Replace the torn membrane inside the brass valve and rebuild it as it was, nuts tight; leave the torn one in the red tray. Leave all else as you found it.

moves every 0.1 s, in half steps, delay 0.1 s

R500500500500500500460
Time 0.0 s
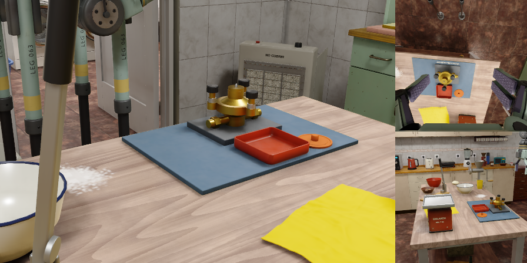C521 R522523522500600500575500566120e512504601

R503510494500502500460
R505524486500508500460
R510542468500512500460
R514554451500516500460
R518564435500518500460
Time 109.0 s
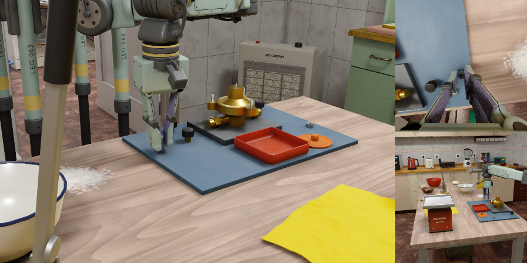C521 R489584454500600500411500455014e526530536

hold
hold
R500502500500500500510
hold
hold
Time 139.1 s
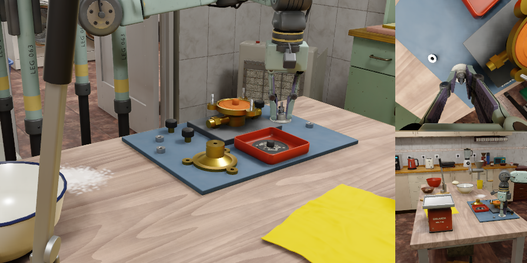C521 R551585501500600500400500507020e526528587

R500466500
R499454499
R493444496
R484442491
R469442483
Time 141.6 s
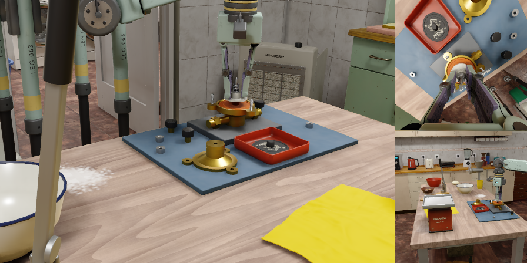C521 R525569486500600500400500507020e526517576

R501512499
hold
R500502500
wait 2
R500502500500500500510
R500502500500500500509
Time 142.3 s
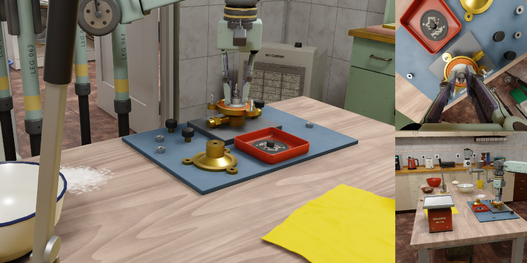C521 R525572486500600500400500507020e527518576

hold
hold
R500492500
R500482500
R500468500
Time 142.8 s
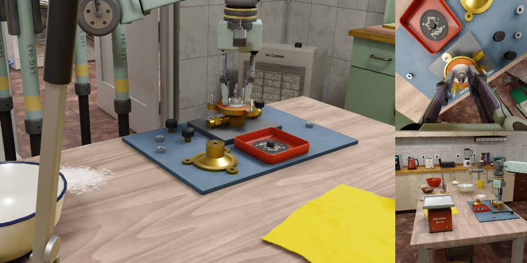C521 R525572486500600500400500507029e527518576

R500460500
R500458500
R500458500
R498464496500500500514
R495472485
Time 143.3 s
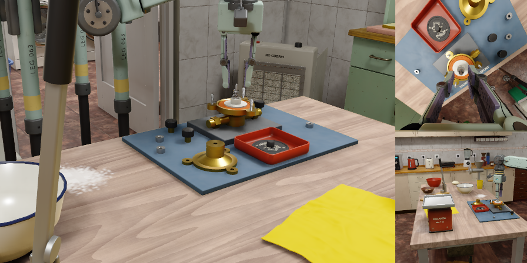C521 R525563486500600500400500507029e525514576

R491484468
R486494450
R482504436
R479512427
R479522425
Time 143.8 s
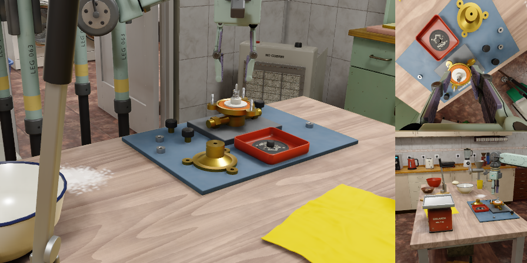C521 R522558476500600500400500507043e525511566

R480528426
R479536425
R479540422
R479542425
R481540432
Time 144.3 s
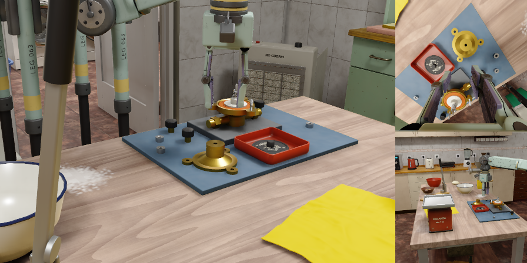C521 R517566457500600500400500507043e525514546

R484536443
R491528459
R494520476
hold
R499502499500498500500
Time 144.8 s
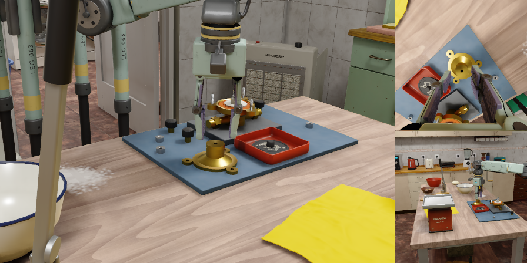C521 R514575444500600500400500507043e523518533

hold
R500500500500500500500
R501504501
R501510501
R500520500
